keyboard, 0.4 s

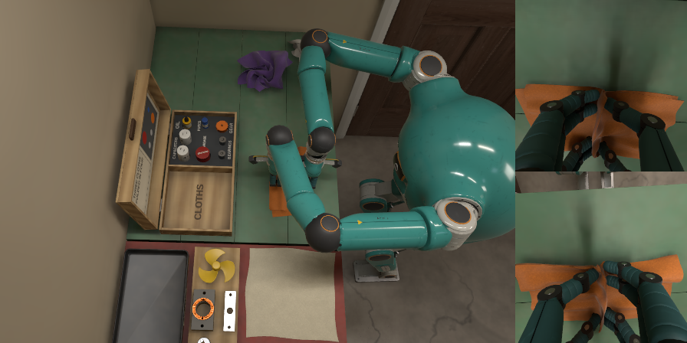R 205 1351 634, -6 100 -2, -2 -2 -100, 6, tips 0 -12 143, 12 11 144, -12 13 145. L 111 1351 639, 3 100 -1, 1 1 100, 5, tips 0 11 142, 12 -10 144, -12 -12 145. Base. Camera 2126, 4 90 44, 100 -4 0

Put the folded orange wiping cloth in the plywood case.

R> r1 s1 z21 thumb 0 -5 2 index 0 5 1 middle 0 2 2 L> d1 r1 z23 thumb 0 5 1 index 0 -4 1 middle 0 -4 1
